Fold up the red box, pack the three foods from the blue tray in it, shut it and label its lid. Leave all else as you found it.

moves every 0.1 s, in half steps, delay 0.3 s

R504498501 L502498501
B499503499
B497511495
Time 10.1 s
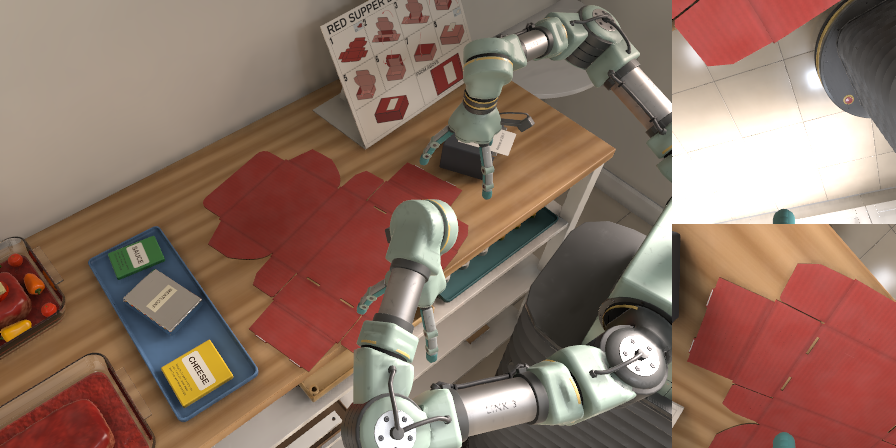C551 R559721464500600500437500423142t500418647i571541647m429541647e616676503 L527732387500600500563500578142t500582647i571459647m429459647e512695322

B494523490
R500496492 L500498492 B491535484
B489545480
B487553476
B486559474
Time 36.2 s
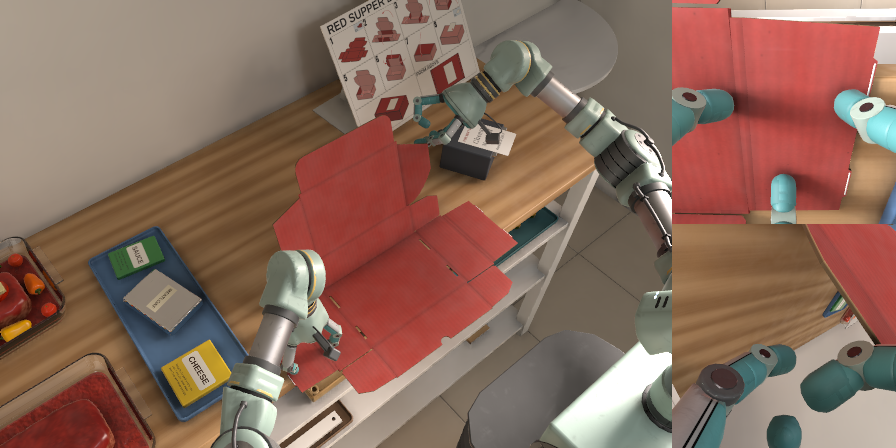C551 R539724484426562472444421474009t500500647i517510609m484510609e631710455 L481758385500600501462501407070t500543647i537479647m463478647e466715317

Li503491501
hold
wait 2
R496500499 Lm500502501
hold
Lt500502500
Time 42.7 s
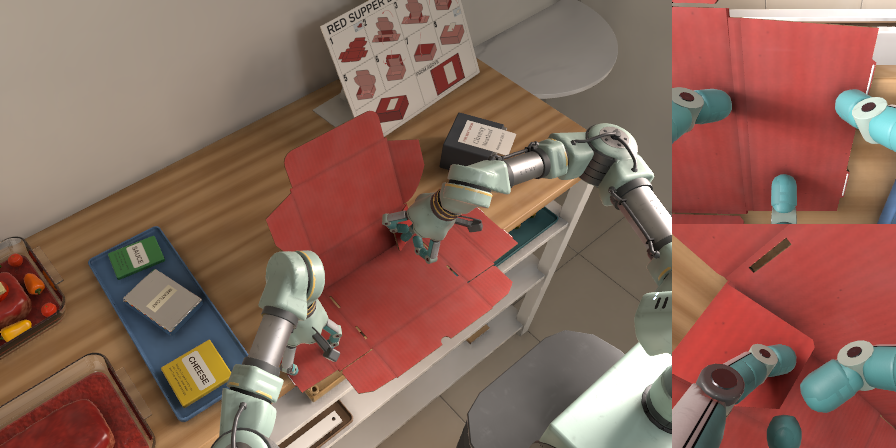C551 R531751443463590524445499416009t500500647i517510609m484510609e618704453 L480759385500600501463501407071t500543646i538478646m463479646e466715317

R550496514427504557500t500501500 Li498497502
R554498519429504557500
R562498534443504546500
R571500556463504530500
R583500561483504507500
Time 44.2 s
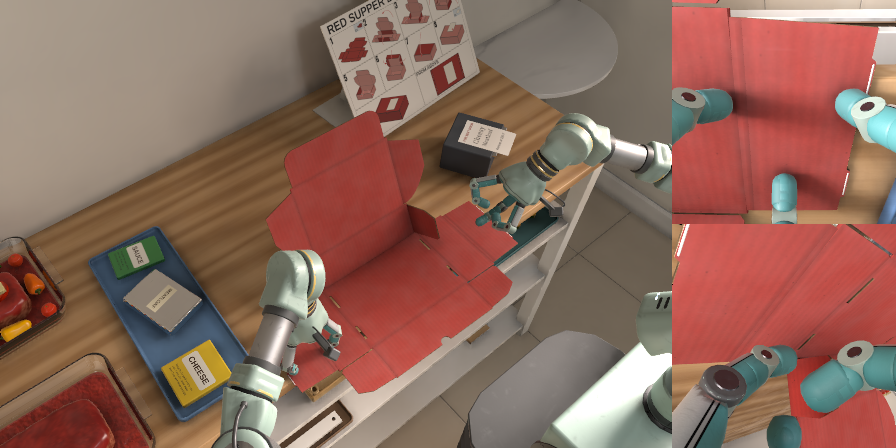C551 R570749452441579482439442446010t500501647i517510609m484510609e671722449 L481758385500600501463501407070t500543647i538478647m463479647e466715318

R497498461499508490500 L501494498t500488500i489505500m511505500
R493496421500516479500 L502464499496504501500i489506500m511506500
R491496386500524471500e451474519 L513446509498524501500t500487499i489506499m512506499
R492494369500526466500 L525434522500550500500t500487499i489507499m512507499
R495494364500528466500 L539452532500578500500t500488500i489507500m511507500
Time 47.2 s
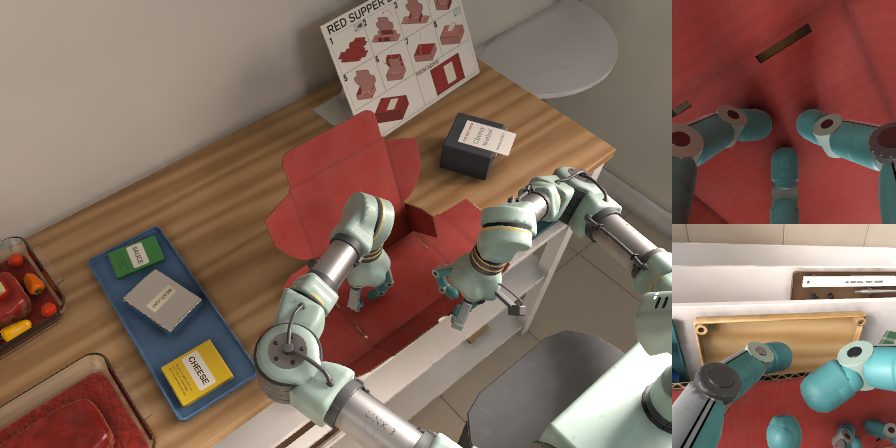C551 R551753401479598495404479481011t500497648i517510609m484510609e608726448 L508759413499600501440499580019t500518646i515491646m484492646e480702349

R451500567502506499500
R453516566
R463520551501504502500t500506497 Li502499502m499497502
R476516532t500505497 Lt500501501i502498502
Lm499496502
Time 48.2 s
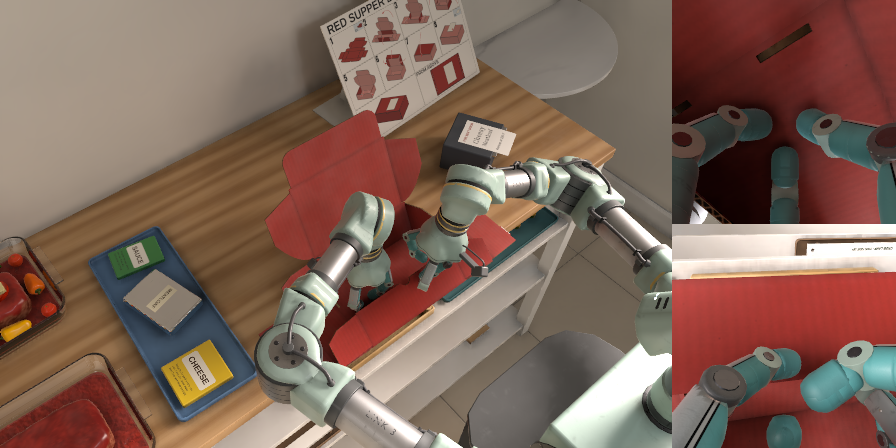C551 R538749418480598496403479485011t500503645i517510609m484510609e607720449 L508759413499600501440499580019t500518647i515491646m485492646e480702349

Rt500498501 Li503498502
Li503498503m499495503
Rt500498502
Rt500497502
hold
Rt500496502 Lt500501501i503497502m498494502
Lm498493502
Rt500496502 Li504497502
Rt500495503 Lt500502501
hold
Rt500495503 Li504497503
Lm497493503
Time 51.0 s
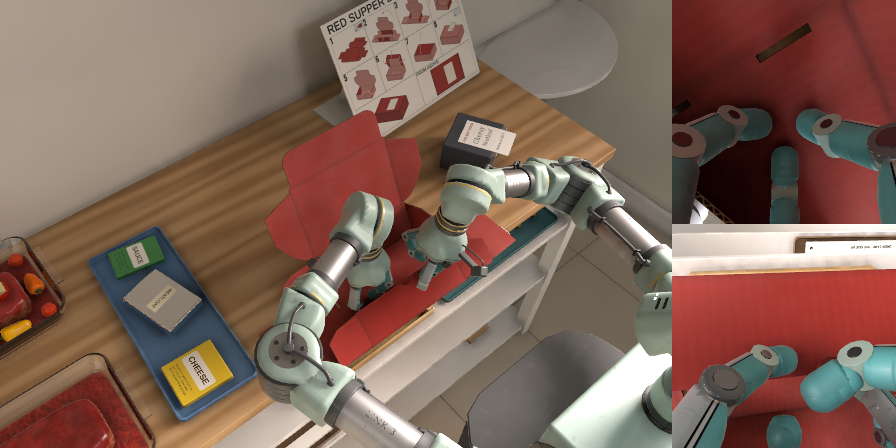C551 R538749418479598496404479485010t500501647i517510609m484510609e607720449 L508759413500600501440499580019t500518646i515491646m485492646e480702349

R585498464498494501500t500499500e543522512
R609500507499492502500t500504498e591528525 Lm495490503
R628498545498492507500t500506497e639526531
R634500562497490509500t500506497 Lt500503502i506496504
R631506575495488512500
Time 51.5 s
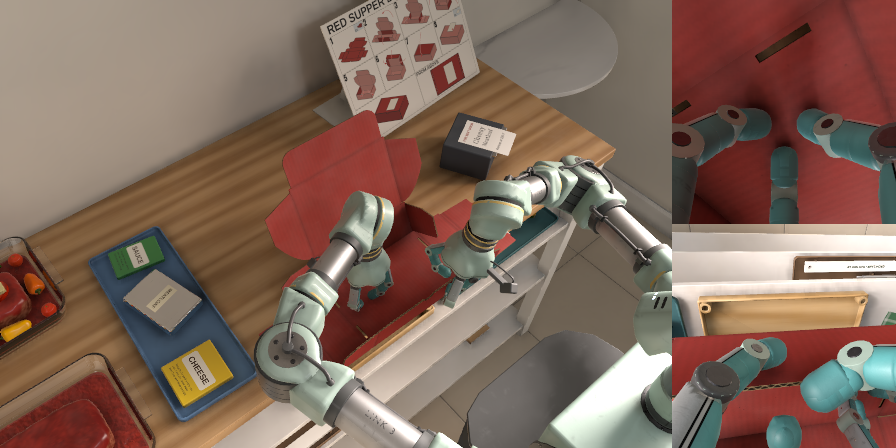C551 R550746408479598496404478482014t500493650i517510609m484510609e609720449 L508759413500600500440500580019t500518646i515491646m485492646e480702349

R623510584496486516500
R617512592495486518500 Lm495492504
R612514596495484518500 Li506495504m495493504
R592522606495486518500
R570530617495488518500 Lm494494504
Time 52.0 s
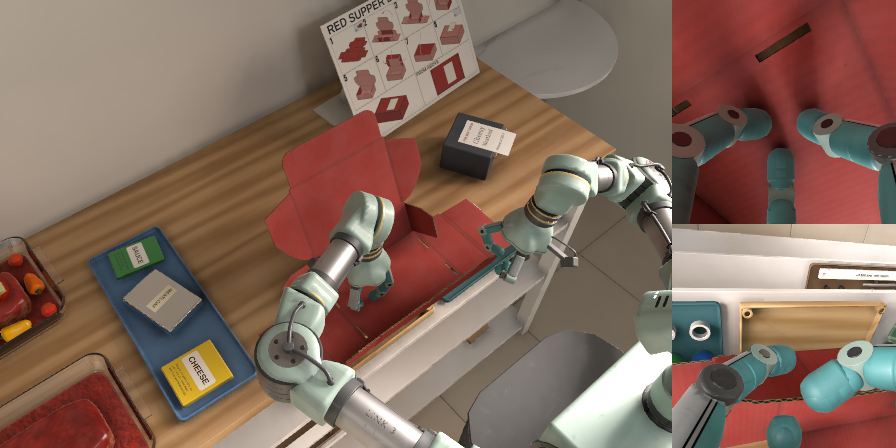C551 R574747420472596492407471476009t500500647i517510609m484510609e643726454 L508759413499600500440499580020t500518646i515491646m485489646e480702349

R551540622494490516500
R539546616496492516500 Lm493495503
R524556580
R508560541500498506500
R489556505 L500526494m493496504
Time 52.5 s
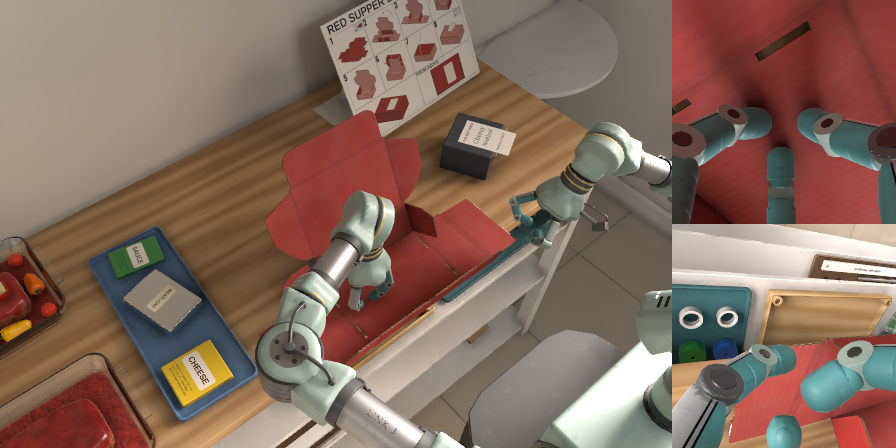C551 R593753445459590484416456469009t500500647i517510609m484510609e677730445 L509758413500600500440499580020t500518647i516492647m486489647e480702349

R477546486 Lm492496504
R465528473
R459508468501498498500 Lt500502501i506494503m492497504
R463472475503490495500
R473438485505482490500
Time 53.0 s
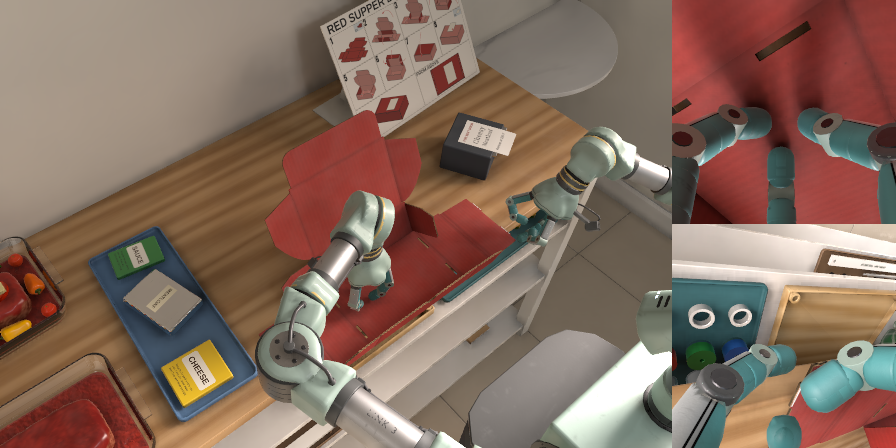C551 R593764451456588483418453468009t500500647i517510609m484510609e682734441 L509758413499600500441499580020t500519647i516492647m485489647e480702349

R475416487508472485500 Lm491498504
R470410482509468481500 Li505494503
R455418470512468478500
R442430459515472475500 Li505493503m490499504
R431448450519476473500t500504498
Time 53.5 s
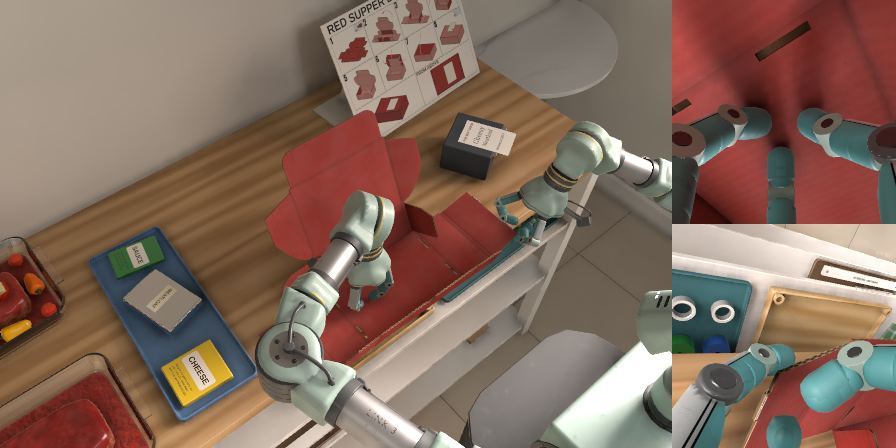C551 R587756447463591481420459457010t500499647i517510609m484510609e673732446 L509758413500600500441499580020t500518647i516492647m486489647e480702349

R425466445521480473500 Lm490499503
R422490442521482473500t500505498 Lt500501500m490500503
R427508445520486475500t500505497
R446514460514490483500t500505497 Lm489501503
R473506479508498491500 Lm489501504
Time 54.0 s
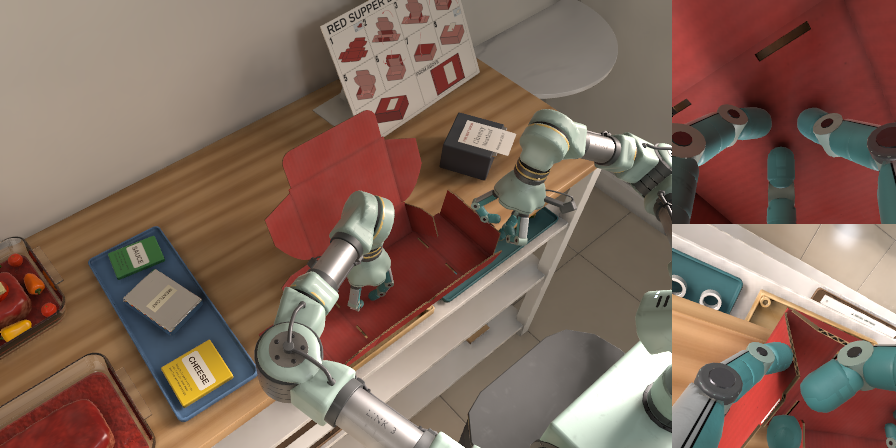C551 R575745439484598487423479439011t500498648i517510609m484510609e650718454 L509758413500600500441499581020t500518647i516491647m485489647e480702349

R500480500506518492500 Lt500501501
R518458511507538489500e502452501 Le501516502
R534446509507554489500e515442502 Lm489502504
R546452494505564490500e527446500 Le498524501
R557472473502566499500 Lt500500501i505492504
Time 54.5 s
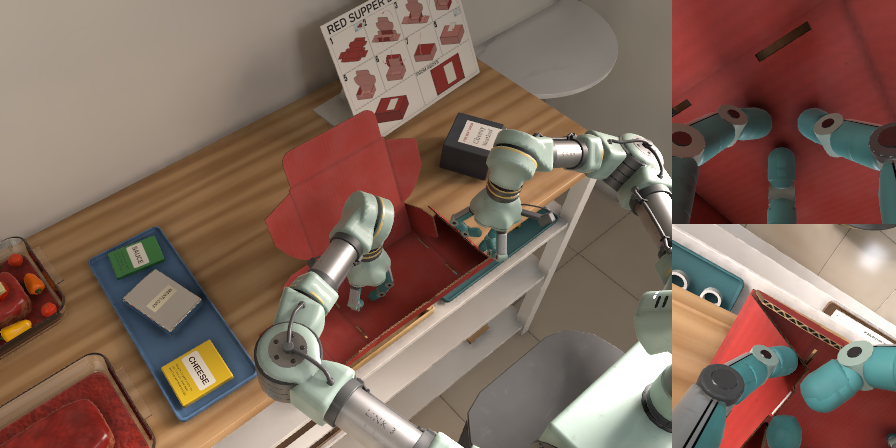C551 R568745434495600495422493438010t500501646i517510609m484510609e633712455 L509759413500600500441500581020t500519646i516492646m485489646e480702349

R556500458497562511500t500500501
R543530454491550532500t500498501 Lm488503503
R526550461489536545500t500498501e572628489
R511544476491522540500 Lm489502503
hold
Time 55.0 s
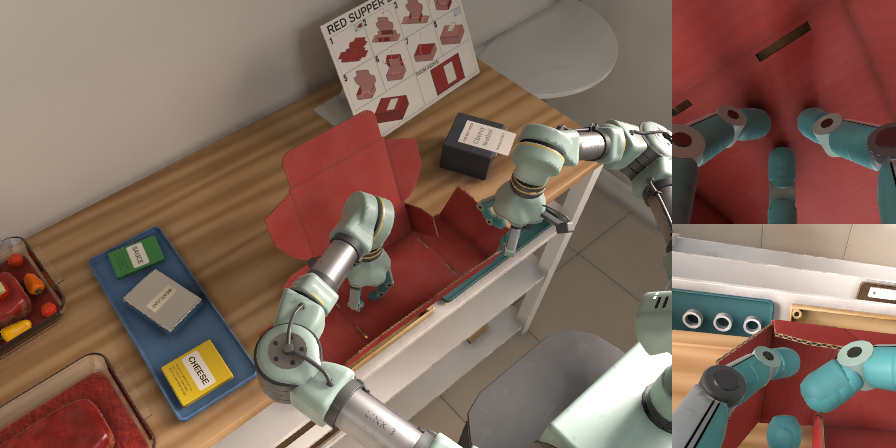C551 R578739430494600499403494476011t500502646i517510609m484510609e639706455 L509758413500600501441499581021t500519647i516491647m485490647e480702349

hold
Li505493503
Lt500500499m492500503
Lm493500503
R491508505501498502500 Li505494503
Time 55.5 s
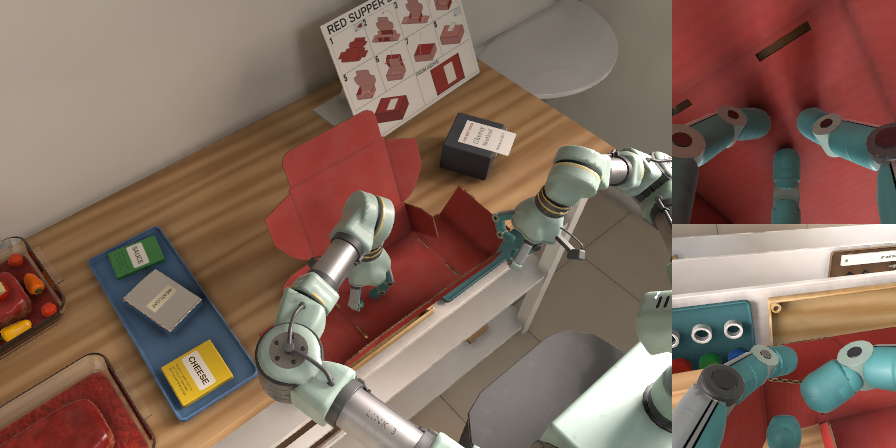C551 R579745426474596497404474489010t500501646i517510609m484510609e649723454 L509758413500600500441500581021t500518647i516490647m482492647e480702349

R478524517500494506500
R462528532499488502500 Lm494499503
R450512548500478494500
R438492550504468484500 Lm494498503
R426480545506458479500 Lm494498503
R416478527507448481500 Lm495497503
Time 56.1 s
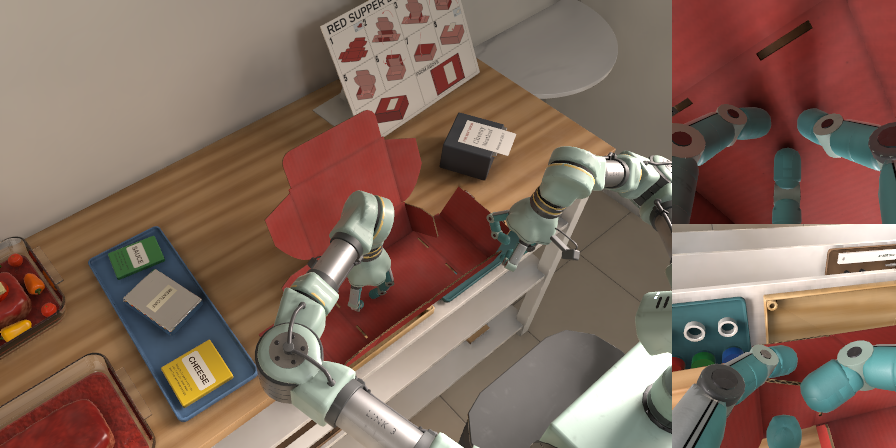C551 R577748428472596496405472487010t500501646i517510609m484510609e650726453 L509758413500600500441500581021t500518646i516491647m483493647e480702349

R411480510508438485500 L498526494500500500500
R413484489507430489500
R420490472508424491500 Li504493502m496497503
R432496456510422491500
R444500446512422492500 Lm496496503
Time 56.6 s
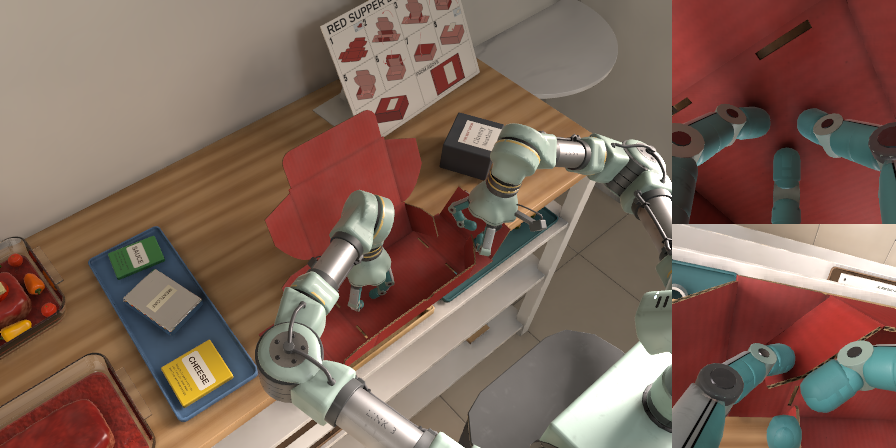C551 R563746436486599492411484458010t500499647i517510609m484510609e634715455 L509758413500600500441500581021t500518646i516491647m483492647e480702349

R458504435512422492500 Li503494503
R470508430515422493500t500502499
R482508439511436495500 Li502494503m496496503
R490506459507460496500
Li502494503m497495503
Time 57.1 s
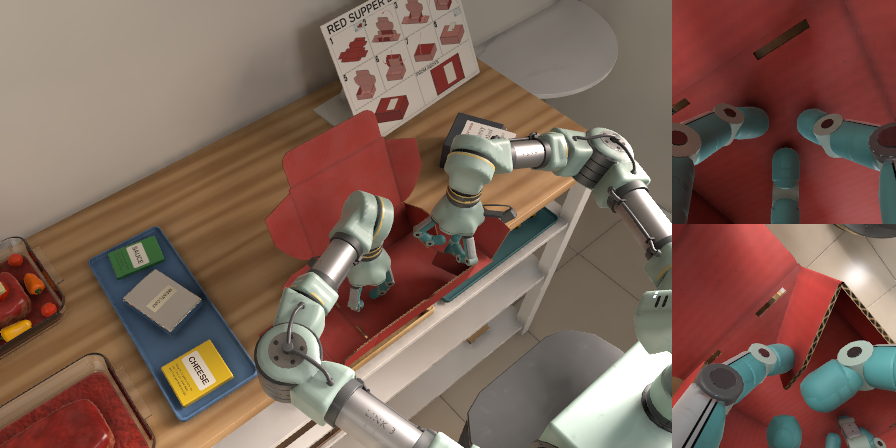C551 R549746428497600494446493416010t500499647i517510609m484510609e615706452 L509759414500600500441500581022t500518646i517490646m483492646e480702349

hold
Lm498495503
Li502495503
Lm499495503
hold
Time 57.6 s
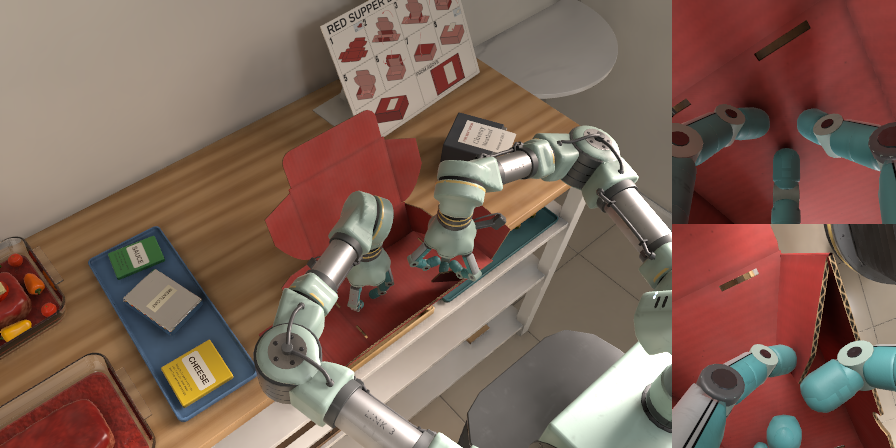C551 R547747421500600499472499404009t500500647i517510609m484510609e609702450 L509759414500600500441500581021t500518646i516490646m483492647e480703349

Lm499494503
Lm500494503
Li501495503
hold
Lm500493503
hold
L500528494i501496502
Lm501493502
hold
Li500496502
Rt500500501
Rt500500501 Lm501492501
Li500497501
Rt500500499
R500484506500508500500 Li500497501m502493501
R496460522502522499500 Li500497502
R508438539499538502500 Lm500495502
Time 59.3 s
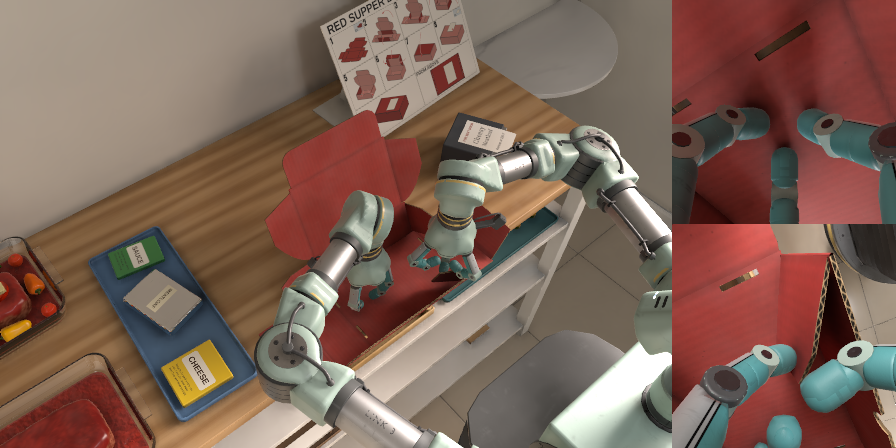C551 R547747421500600499472499404009t500500647i517510609m484510609e609703450 L509758413500600500441500581021t500518646i516490647m484491647e480702349

R529428554492552507500
R559430566484564511500 Lm498497502
R584434573477570515500 Lt500500501
R584450563477560515500e614524524 Lm496497503
R556470540484538511500e571526514 Lm496498503
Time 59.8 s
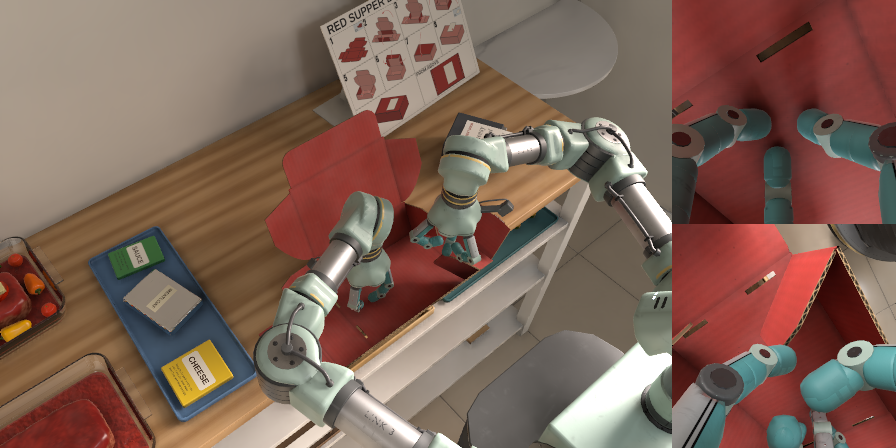C551 R549738427498600497452496413009t500500646i517510609m484510609e612698450 L509759413500600500441500581020t500518646i515491646m487488646e480702349

Re531516505
Lm495499503
Lm494499503
Lm494500503
Lm493500503
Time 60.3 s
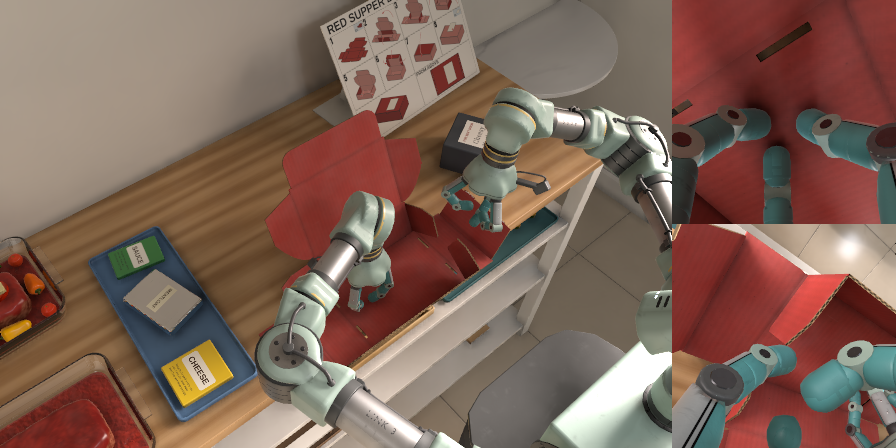C551 R561730436487598488428482433009t500500646i517510609m484510609e630701455 L509759413500600500441499581019t500518646i515491646m488487646e480702349

Lm493501503
Lm492501503
R500500500 Lt500501501i501497503
Lm491502503
hold
Lm490503503
Li502496503m490503503
Li502496502
R507500504501502502500 Lm490503502
R543506525502508512500 Li503496502
R587516545503516524500
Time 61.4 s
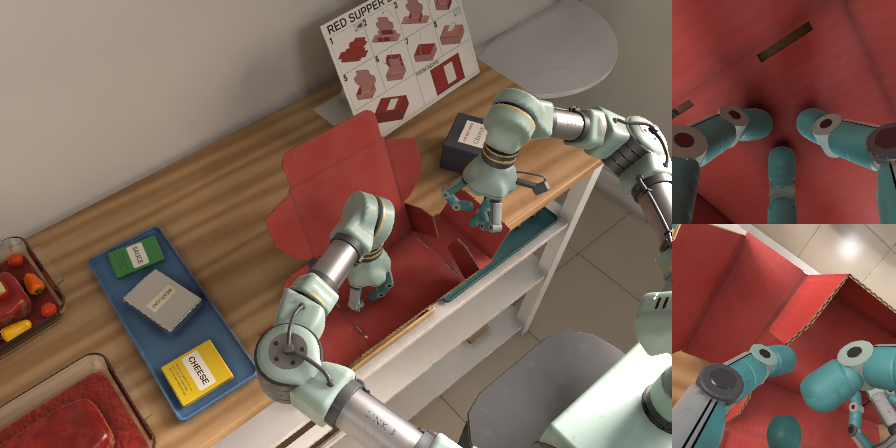C551 R561730436488598488428483433009t500500646i517510609m484510609e631701455 L509758413499600500441499581019t500518647i515491647m485490647e480702349

R621526562503522532500
R630538565503526537500
R610562553506526540500
R579590535509526543500
R545606511512524540500e643582434 Lt500502500m494500503
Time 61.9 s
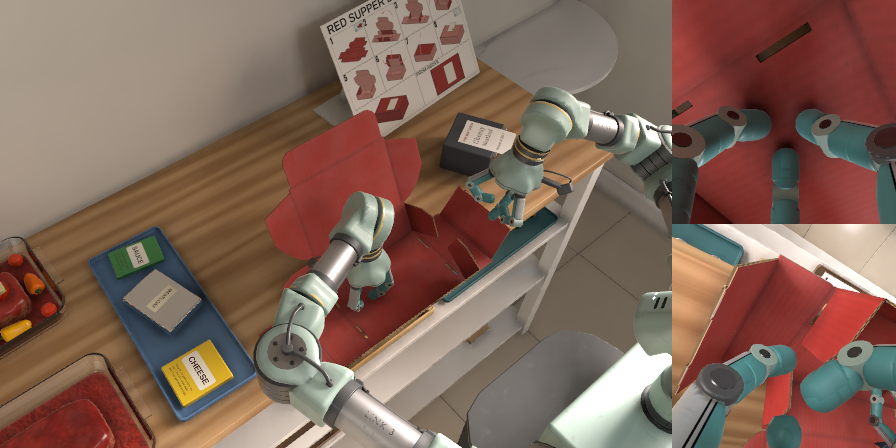C551 R571732442477597490425476438009t500500646i517510609m484510609e647707455 L509759413500600501441499581020t500517647i515491646m483492646e480702349

R517610495514520533500e611564439 Lm495499503
R494598481514516525500 Li503497502
R479586473514512519500 Li503496503
R470572469512510513500 Lm496497504
R466562469513508509500 Lt500501501m496496504
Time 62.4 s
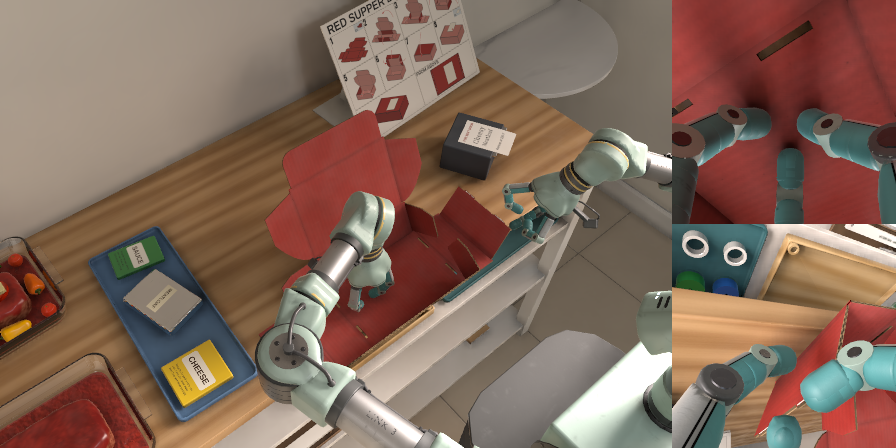C551 R587752449448585504425457450009t500500646i517510609m484510609e681725444 L509759413500600500441500581021t500518646i516491646m482495646e480703349

R458542465508504506500
R453522462505502503500 Lm496495503
R448506459 Lm497494503
R449496461 Lm497493503
R460474472496498499500m500500499 Li502496502
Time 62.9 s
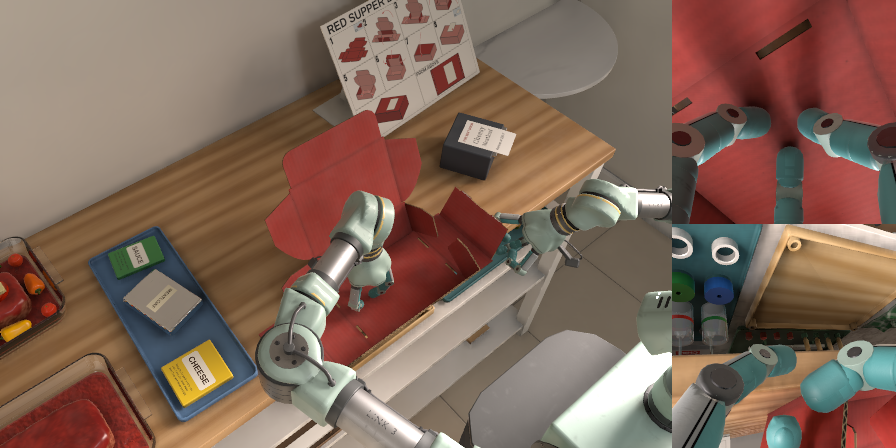C551 R580765443442580514426455451009t500500646i517510609m483510609e683734440 L509758413500600500441500581021t500518647i516491647m483495647e480702349

R474448483491494498500 Lm498492503
R481428491484492496500 Li501496502m498492503
R480422487479490494500 Lm498491503
R470424482478492488500m500501501
R459430475475492480500m500501501 Li500497502m499490502
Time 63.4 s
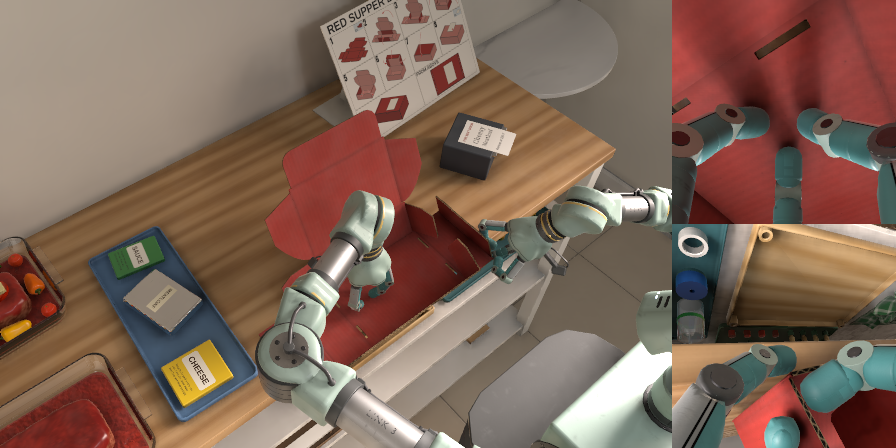C551 R572761437441580512426453451009t500500646i517510609m483509607e671738444 L509758414500600500441500581021t500518647i517490647m483494647e480702349

R446442466473494473500t500503499
R443454463472496469500 Lm499489502
R455470470480498475500t500505498
R479484485489498484500 Li500498502
R516490518491492497500t500506497 Lm499492503
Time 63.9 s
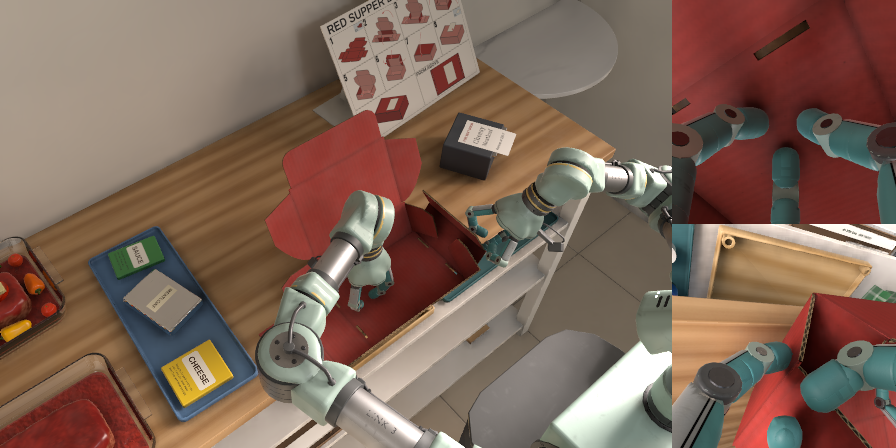C551 R565748433451587494423454455011t500497648i517510609m484510608e656730451 L509758414500600500441500581021t500518647i517490647m484492647e480702349

R545490547489484503500
R565486570485478505500t500504497
R567482578485474505500 Li500498502m498495503
R552464584487476504500 Li500498502
R535442588490480503500t500498501
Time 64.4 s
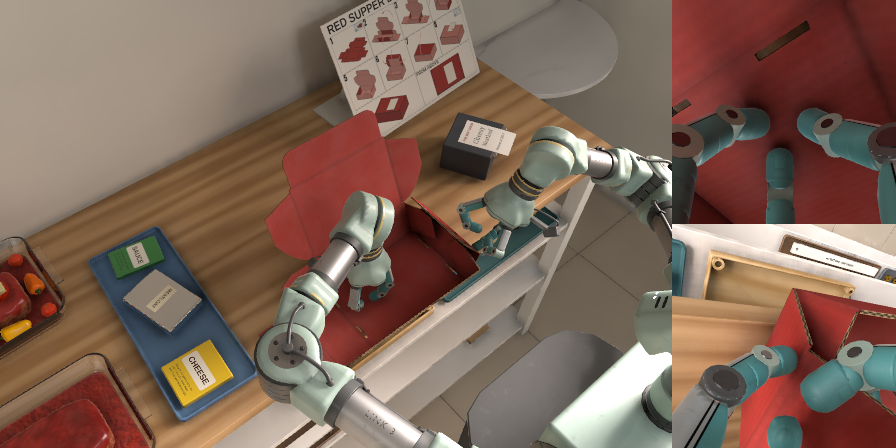C551 R566744434459589483422456455010t500502646i517510609m484510608e649725453 L509758413500600500441499581021t500519647i516491647m486488647e480702349

R512418590496486501500t500497502 Lt500499500m496497503
R498410584498490501500 Lm495498503
R493430559
R492460530 Lm495499503
hold
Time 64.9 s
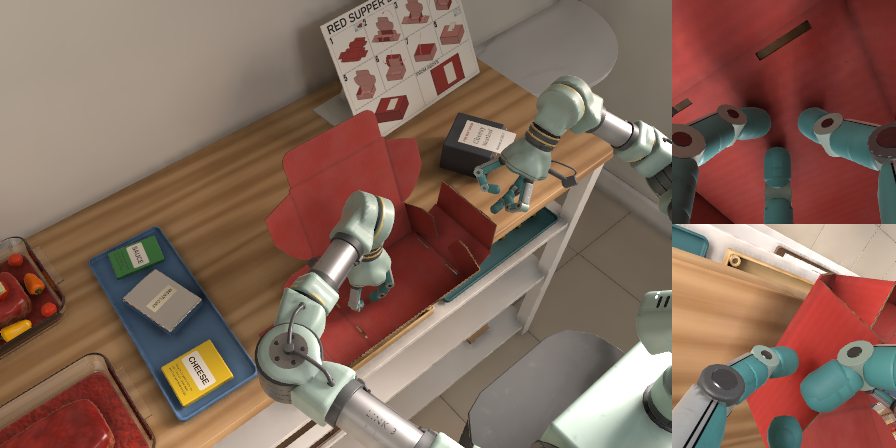C551 R575734452460587470431450448010t500501646i517510609m484510608e658718453 L509758413500600500441500581021t500519647i516491647m487487647e480702349

R498496501 Li500498502m494500503
Lm494501503
Lm493501502
Rt500495502i501500504m499500504 Lm493502502
Rt500476507i508505521m492504521 Lt500498499i500497501m493502502
Rt500451508i529517537m471516537 Lm493503502
Rt500434500i543525532m457525532 Lm492504502
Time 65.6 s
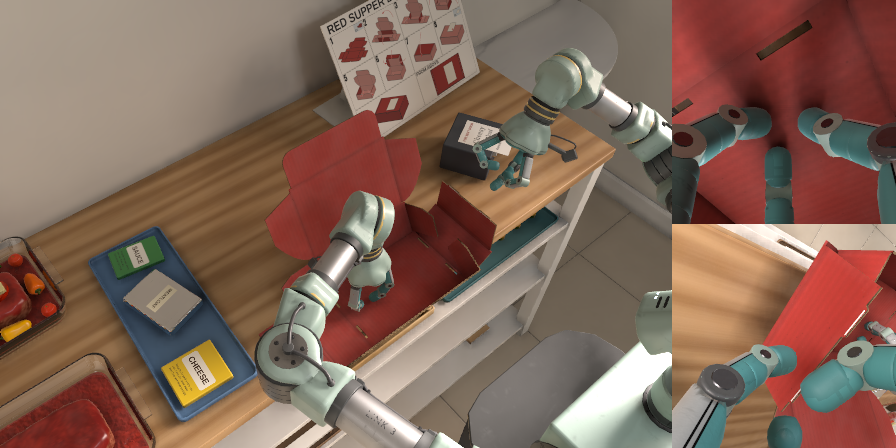C551 R574728457461587469432450447009t500500646i517510609m484510608e654711454 L509758413500600500441500581021t500519647i516491647m486488647e480702349

Rt500444493i544525515m456526515
Rt500466492m472516502 Lm492505503
Rt500486495i513507498 Lm492506503
Rm496502499
Li501496502m491506503
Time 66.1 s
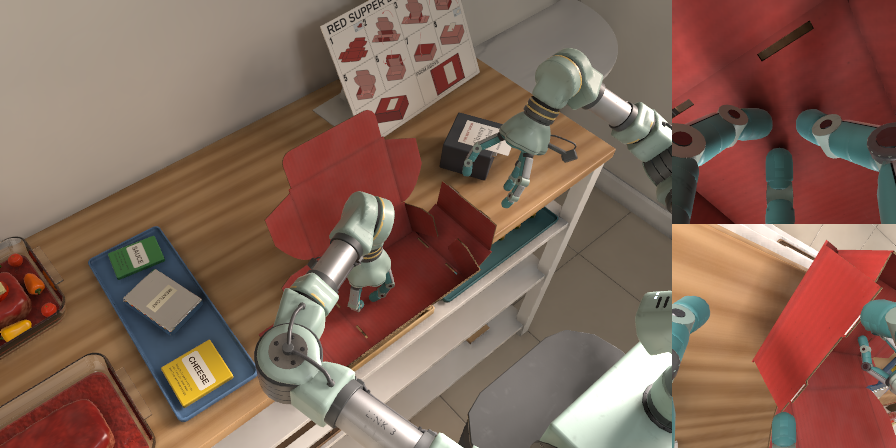C551 R574728457461587469432450447118t500432651i558534648m442533648e654711454 L509759413500600500441500581020t500517646i515492646m486488646e480702349

R498500501499500502500t500509500i493496500m507496500 L499514498t500510500i509490502m482502502
R498504501497500505500t500513500i489494500m510494500 L499494498t500521500i519484501m472496501
R498506501494500508500t500512500i490495500m510495500 L499472498t500531500i530478500m461489500
R499508498492500509500t500508499i491495499m509495499 L499450498t500538498i539475498m457481497
R501504496493500511500t500505500i491495500m509495500 L501432496t500524499i528485497m470481495
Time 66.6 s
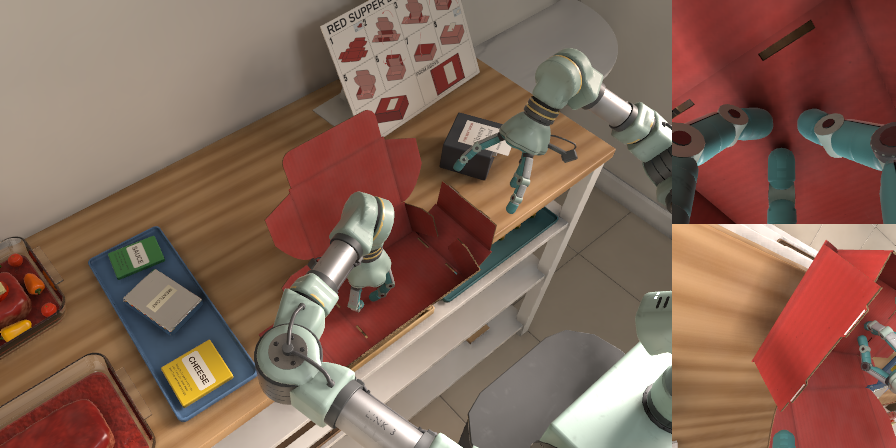C551 R574728457460586469432450447142t500421647i569539647m432539647e654711454 L509759413500600500441500581020t500518646i515492646m485489646e480703349

R502504493493500511500t500504500i490494500m509494500 L503426495t500510500i510497499m495490499
R500506494493500511500t500505500i490494500m510494500 L504430493500494500500t500500502i499504501m508497502
R499508496493500511500t500507500i490494500m510494500 L506436492500486500500m511500503
R498508499493500511500t500508500i490494500m510494500 L509448489500478500500t500498501i497503501
R498508499493500511500t500509500i496498500m504498500 L512464486500470500500t500499500
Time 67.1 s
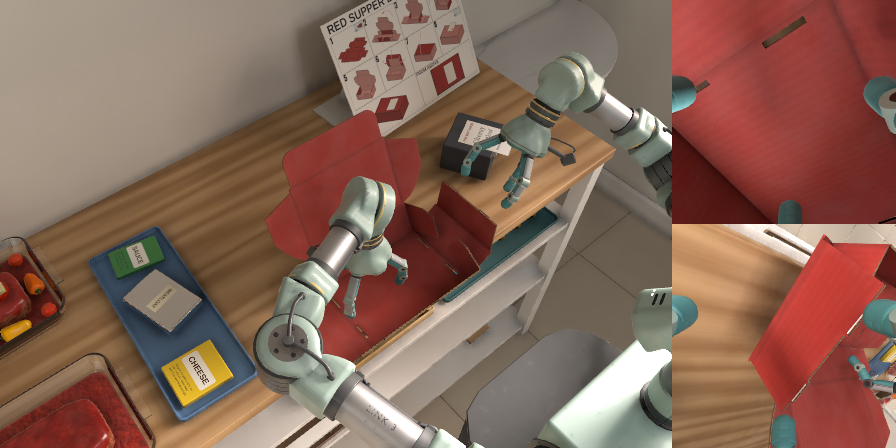C551 R573729457454582464435442450104t500436647i550529647m449529647e657715454 L509749413500600500441500581110t500560646i554467645m441470644e480696349

R499508496493500511500t500509500i496498500m504498500 L516478483500466500500
R499508496493500511500t500508500 L518488482500462500500
R499506496493500511500t500499500i496497500m504498500 L520494482500462500500
R499506498490500509500t500509499i485491497m516491497 L520496482500462500500
R499508496490500509500t500503499i497498499m504498499 L518496482500462500500
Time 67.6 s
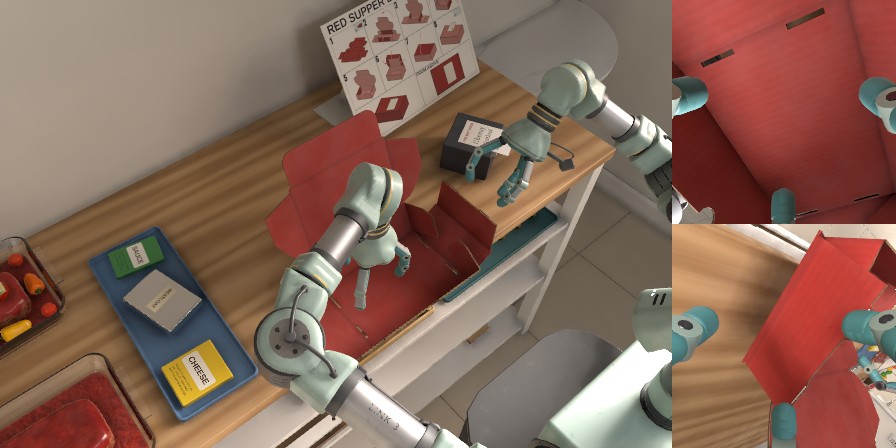C551 R573731457449577460440436453082t500448647i541524647m459524647e659719453 L511740411500600500429500571100t500558647i551471646m450470647e481690348

R499510496493500511500t500514498i489494497m512493497 L518494482500462500500
R498510494493500511500t500499500i508505501m492504501 L517494480500462500500
R496512495493500511500 L519494480500462500500
R496512495492500509500t500495501 L520494482500462500500
R494514493494500508500 L518494482500462500500
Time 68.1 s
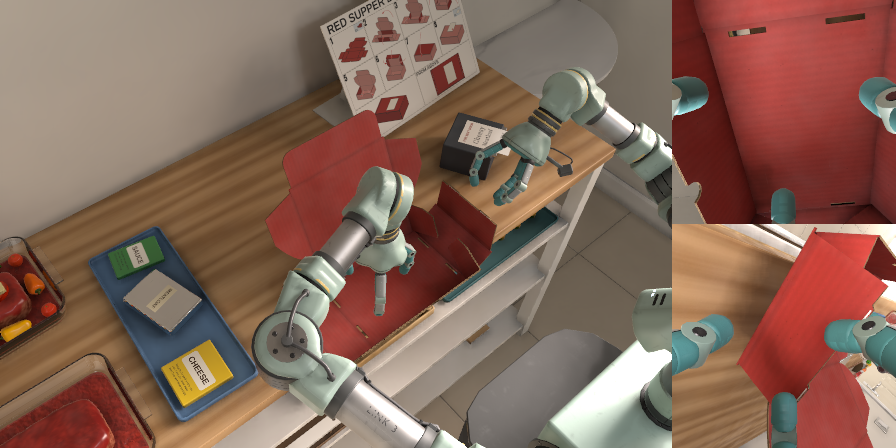C551 R573733457443569456445428458056t500460645i530517645m471517645e660723452 L515740408500600499411500546100t500558647i550471646m450471647e480692348

R494516493494500508500 L518494482500462500500
R493516492494500508500 L518494482500462500500
R493518492 L517494480500462500500
R493518490495500506500 L518494482500462500500
R491518490 L518494482502462499500
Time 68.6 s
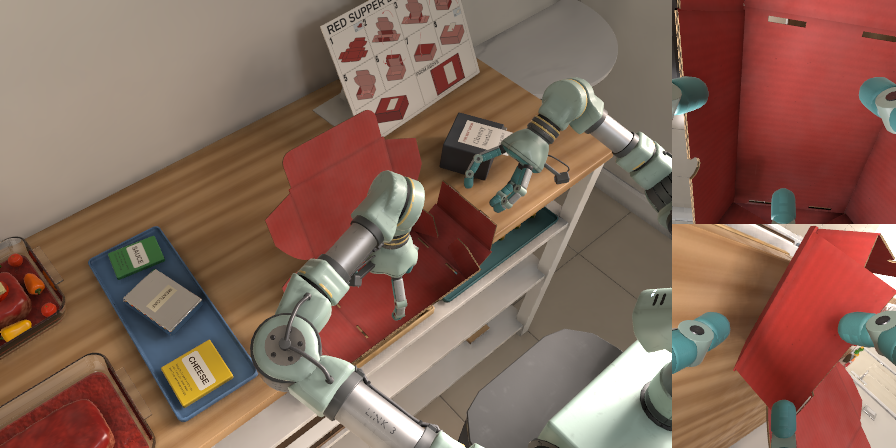C551 R571737457439563452450423461073t500455646i539523646m461522646e661728451 L519739405500600499402500521100t500558647i550471646m450471647e480693348

R491518490497500505500 L520494482500462500500e502518508
R493514492 L514512485500468500500
R496508493499502502500 L506546492
L497574503
L488586510
